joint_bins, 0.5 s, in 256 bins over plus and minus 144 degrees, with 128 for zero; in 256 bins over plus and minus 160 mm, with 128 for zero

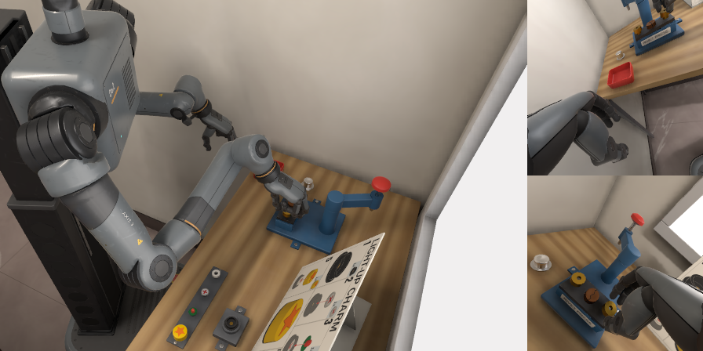R joints 23 23 -53 109 -3 -93 77, 517 -46 87, 0 1 -100, 96 -29 -1, 31, tips 17 23 123, 26 71 125, 6 70 124, -13 41 66. L joints -42 12 -20 141 -8 -67 15, 313 236 44, -10 -1 -99, -99 -5 10, 40, tips 17 -18 123, 26 -75 124, 6 -75 125, -13 -40 67. Torso joints 728. Base. Camera 385 -759 932, 6 70 -71, 100 -2 6

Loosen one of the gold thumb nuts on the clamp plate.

130 120 129 119 125 116 145 83 128 128 128 128 128 128 128 128 128 128 128 128 128 128 128 128 128 128 128 108 128 128 128 128 128 128 128 128 128 128 128 128 127 128 128 128
